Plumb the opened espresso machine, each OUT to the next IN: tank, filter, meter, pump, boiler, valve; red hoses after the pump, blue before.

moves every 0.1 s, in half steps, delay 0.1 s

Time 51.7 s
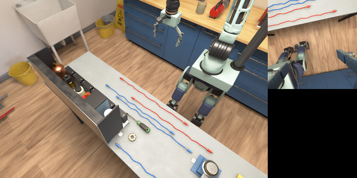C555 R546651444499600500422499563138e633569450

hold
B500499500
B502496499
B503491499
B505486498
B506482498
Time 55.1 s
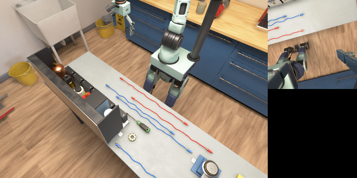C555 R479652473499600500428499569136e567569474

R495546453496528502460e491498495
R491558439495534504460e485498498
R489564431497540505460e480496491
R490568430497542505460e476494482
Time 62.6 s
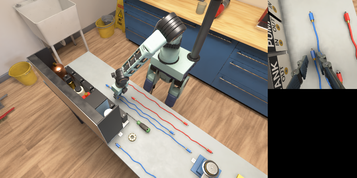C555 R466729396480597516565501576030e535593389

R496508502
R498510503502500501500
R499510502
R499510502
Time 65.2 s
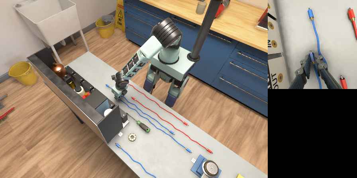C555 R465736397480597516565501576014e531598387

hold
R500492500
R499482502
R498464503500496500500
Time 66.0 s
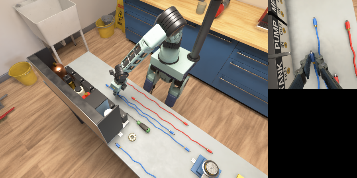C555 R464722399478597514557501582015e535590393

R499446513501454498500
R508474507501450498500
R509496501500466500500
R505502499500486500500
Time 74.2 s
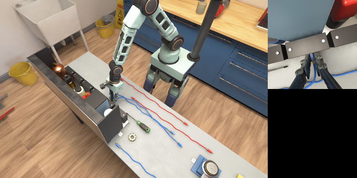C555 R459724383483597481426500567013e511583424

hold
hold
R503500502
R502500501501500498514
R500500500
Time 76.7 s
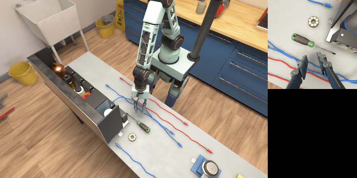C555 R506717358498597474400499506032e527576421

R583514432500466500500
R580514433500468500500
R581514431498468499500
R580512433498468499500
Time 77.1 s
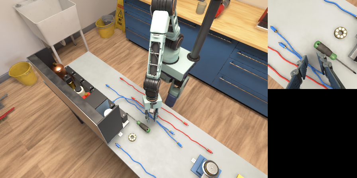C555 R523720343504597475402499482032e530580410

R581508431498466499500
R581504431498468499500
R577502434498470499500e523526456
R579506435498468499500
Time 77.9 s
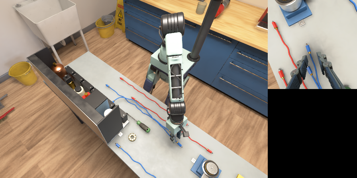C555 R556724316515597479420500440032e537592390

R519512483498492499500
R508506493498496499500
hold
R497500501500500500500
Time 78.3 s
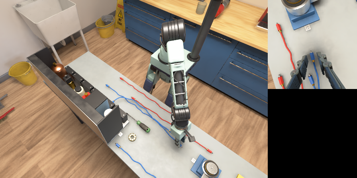C555 R561727312517596480425500434032e538596386

hold
hold
R501510503
R500520504
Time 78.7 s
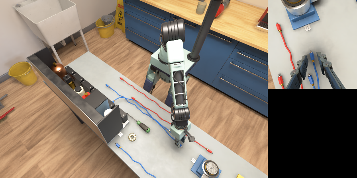C555 R561727312517596480425500434032e537596386

R500532504500502500500
R500538504
R501532503
R501522503
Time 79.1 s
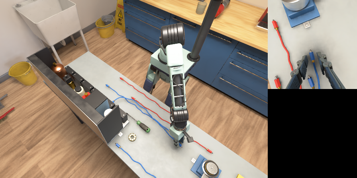C555 R561733313517596480424500435032e537599383

hold
hold
hold
R500502500500500500468
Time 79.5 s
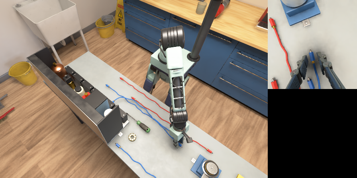C555 R561736313517596480424500435032e537601382

hold
hold
hold
hold
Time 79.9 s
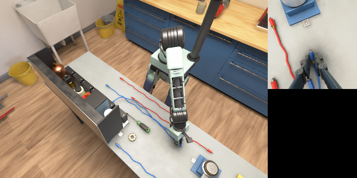C555 R561736313517596480424500435014e537601382

hold
hold
hold
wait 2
R498494499
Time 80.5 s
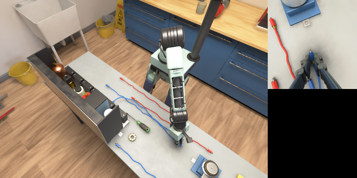C555 R561736313517596480424500435012e537601382

R497482501
R495462504500502500500
R491444511500506500500
R483426522498510499500
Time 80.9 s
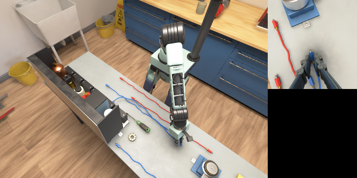C555 R560728314517596479423499436012e537596387

R476414530497514498500
R469410538498516496500
R464408542499520497500
R461408544499522497500
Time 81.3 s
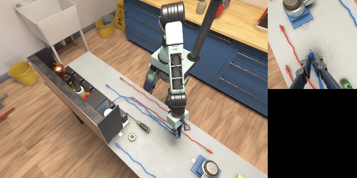C555 R554711321516596475417499445012e537585399

R459410543499522497500
R449422545499524497500
R437432545498528499500
R426446545498534499500
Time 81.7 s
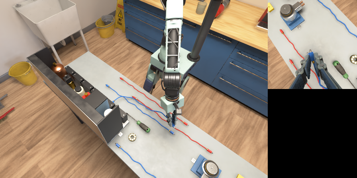C555 R544693331512595471408500461012e540574418

R416454546498538499500
R411460546498538499500
R410464548500540500500
R411474550500542500500
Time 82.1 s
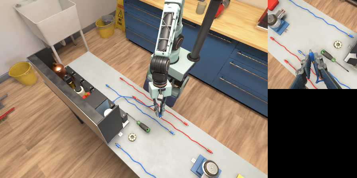C555 R526683341504594466401500488012e545568432

R418492554502542501500
R427516559503546502500
R435536564506548501500
R444554565507548500500
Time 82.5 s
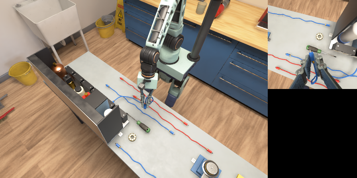C555 R509683353493594467402500521012e548567439

R450568568505550499500
R459576564505544499500
R469582558505536499500
R479588545504528500500
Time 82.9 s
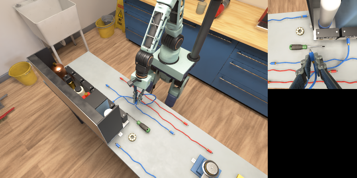C555 R499698367485596475415501553012e544568436

R486592533503522499500
R483584513503516499500
R478574499503512499500
R471554479502510501500
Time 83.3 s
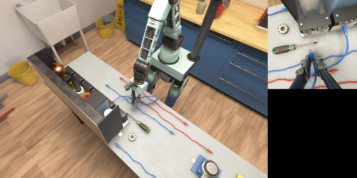C555 R494717372483596479424501565012e534573424

R468536468500508500500
R470520469
R475510474
R484504484499500502500
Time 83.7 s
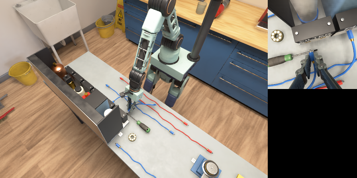C555 R488724366483597481427500569012e527579413

R492502491
R496500495
hold
hold
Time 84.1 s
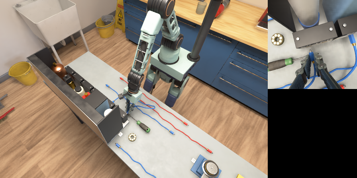C555 R486725364482596481427500569012e526581412

hold
R498500496499500502500
R495500493
R492502491499500502500
R490500490
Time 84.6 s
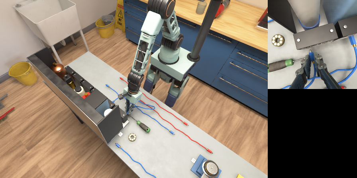C555 R485725363481596480427500569012e526581411

R489498487497500501500
R487496486496500502500
R483496481494500506500
R479494476493498505500
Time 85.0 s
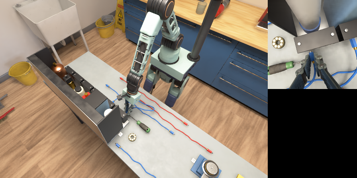C555 R484725362480596480428500569012e526582410

R475494472492498507500
R470492464
R469492461491502508500
R470492464
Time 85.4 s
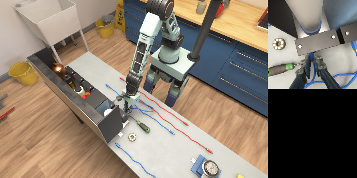C555 R483725361481596480427500569012e525582410

R468492463
R470492464
R478494474492498507500
R486496485495498504500
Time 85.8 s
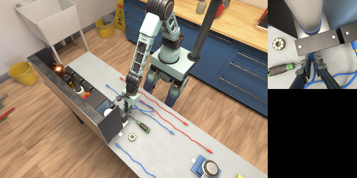C555 R483725361481596480427500569012e524583410

R494500494498500503500
R502502501500500500500
R502502504
hold
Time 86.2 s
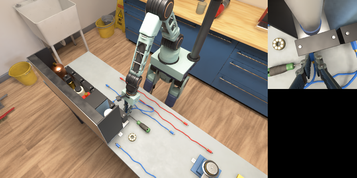C555 R483725361481596480427500569012e525582410

hold
R502502501
R500500500500500500516
hold
hold
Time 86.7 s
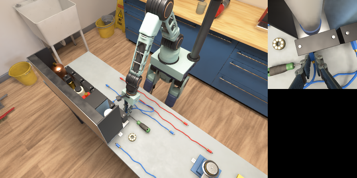C555 R483725361481596480427500569024e525582410

hold
R500498500500500500504
R502492501
R506484506500498500500
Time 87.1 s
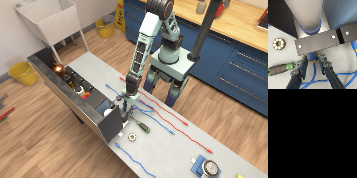C555 R483724361481596480427500569032e525582411

R514468515500492500500
R524454523500484500500
R537452524500472500500
R549458514500462500500
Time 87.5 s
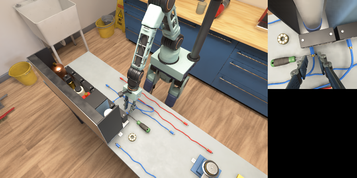C555 R487717364483596478421500562032e528578417

R561476498500454500500
R572494479501448498500
R579510462501446498500
R583520451501446498500
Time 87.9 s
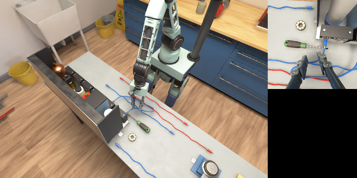C555 R501712363491596474405500531032e530573427

R585524448501446498500
R584524447500448500500
R583524448500448500500
R585524448501446498500
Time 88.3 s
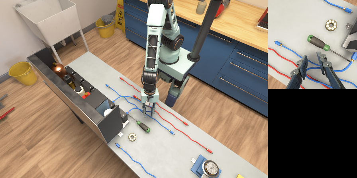C555 R519717352501596473400499492032e526577420

R585520448499446497500
R583516448498448499500
R582514450500448500500
R577516454500452500500
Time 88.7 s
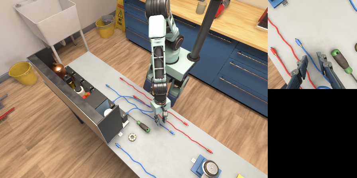C555 R538722340512596477412499453032e523583410

R562518464498460499500
R549520471498468499500
R533516479498476499500
R519512488500486500500
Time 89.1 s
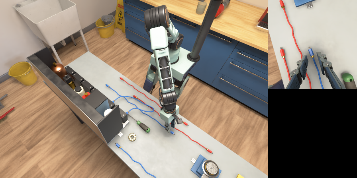C555 R551726332518597481430500428032e522591399

R507506495
hold
hold
hold
